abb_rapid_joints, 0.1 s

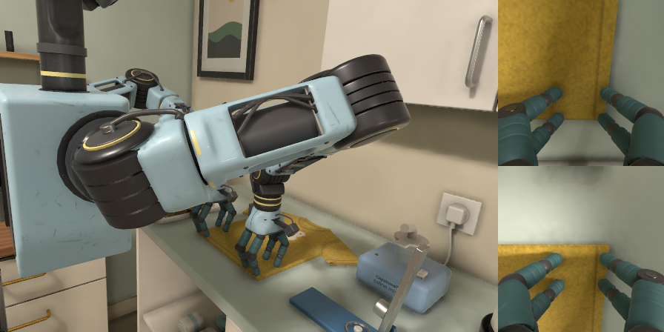R joints 115 30 -128 114 -78 59 74, 406 -105 901, 0 0 -100, -100 0 0, 43, tips 19 -30 131, 19 30 131, -19 30 131, -19 -30 131. L joints 109 32 -122 114 97 -64 75, 407 100 901, 0 0 -100, -100 0 0, 44, tips 19 30 131, 19 -30 131, -19 -30 131, -19 30 131. Torso joints 694. Base. Camera -47 -575 1288, 62 74 -25, 78 -63 8
T_ROB_R: MoveAbsJ [115.5,29.7,-128.3,114.5,-78.5,58.9,74.5], vmax, fine, tool0;
T_ROB_R: g_MoveTo 43.2;
T_ROB_R: Set_thumb [18.6,-29.8,130.8];
T_ROB_R: Set_index [18.6,29.6,130.8];
T_ROB_R: Set_middle [-18.6,29.6,130.8];
T_ROB_R: Set_ring [-18.6,-29.6,130.8];
T_ROB_L: MoveAbsJ [109.4,32.1,-121.6,113.6,97.5,-64.4,75.4], vmax, fine, tool0;
T_ROB_L: g_MoveTo 43.6;
T_ROB_L: Set_thumb [18.6,29.9,130.7];
T_ROB_L: Set_index [18.6,-29.9,131.1];
T_ROB_L: Set_middle [-18.6,-29.9,131.1];
T_ROB_L: Set_ring [-18.6,29.8,131.1];
Set_torso [694.0];
Set_base [0.0,0.0,0.0];

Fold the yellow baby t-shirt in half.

T_ROB_R: MoveAbsJ [115.3,29.6,-128.4,114.4,-78.5,58.8,74.4], vmax, fine, tool0;
T_ROB_R: g_MoveTo 43.7;
T_ROB_R: Set_thumb [18.6,-30.0,130.9];
T_ROB_R: Set_index [18.6,30.0,130.9];
T_ROB_R: Set_middle [-18.6,30.0,130.9];
T_ROB_R: Set_ring [-18.6,-30.0,130.9];
T_ROB_L: MoveAbsJ [109.3,32.1,-121.6,113.6,97.4,-64.3,75.5], vmax, fine, tool0;
T_ROB_L: g_MoveTo 44.1;
T_ROB_L: Set_thumb [18.6,29.9,130.6];
T_ROB_L: Set_index [18.6,-30.3,131.4];
T_ROB_L: Set_middle [-18.6,-30.3,131.4];
T_ROB_L: Set_ring [-18.6,29.9,131.4];
